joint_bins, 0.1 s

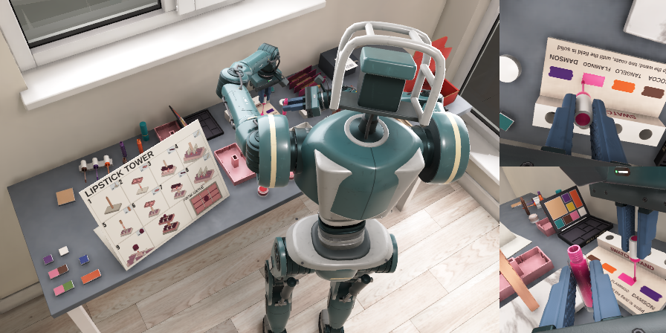R joints 65 17 -98 65 -9 30 -109, 516 106 138, 9 95 -29, 100 -9 0, 16. L joints 80 17 -104 47 -85 72 61, 598 179 97, -2 2 -100, -51 86 2, 16. Torso joints 481. Base. Camera -686 321 1366, 60 -5 -80, -4 -100 2

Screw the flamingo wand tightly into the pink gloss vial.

128 128 128 128 128 128 128 1 128 127 128 127 128 128 128 0 128 128 128 128
